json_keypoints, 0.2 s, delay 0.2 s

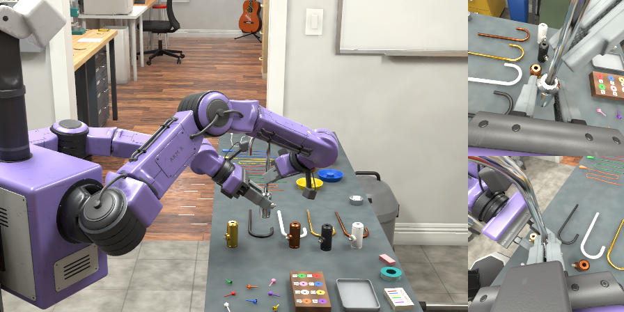R 653 -218 215, 21 78 -59, 96 -27 -1, 8. L 655 -202 144, 47 -67 -58, -82 -57 -1, 29. Camera -674 -1044 814, 77 55 -33, 58 -81 1
{"right": {"points": [627.7, -311.7, 286.7, 639.1, -214.8, 215.6, 666.0, -222.2, 215.3]}, "left": {"points": [599.4, -122.4, 214.0, 634.9, -216.5, 144.1, 675.6, -188.5, 144.4]}}

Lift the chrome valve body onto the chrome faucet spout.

{"right": {"points": [627.6, -311.0, 268.4, 643.1, -215.4, 196.8, 662.4, -220.7, 196.7]}, "left": {"points": [598.4, -121.6, 215.2, 646.2, -207.6, 145.7, 662.7, -196.2, 145.9]}}
